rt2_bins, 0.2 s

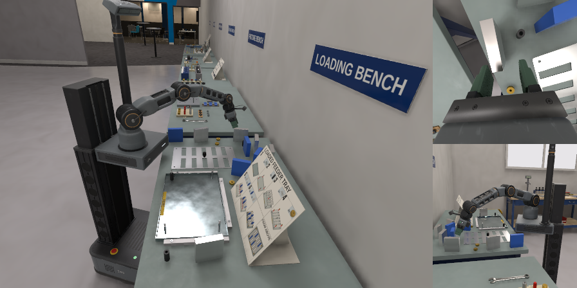R 540 487 138, 40 6 -91, 16 -99 1, 50. Base. Camera 775 -994 779, -21 86 -47, 96 26 4

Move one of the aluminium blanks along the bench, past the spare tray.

0 128 128 127 129 129 129 120 128 128 128
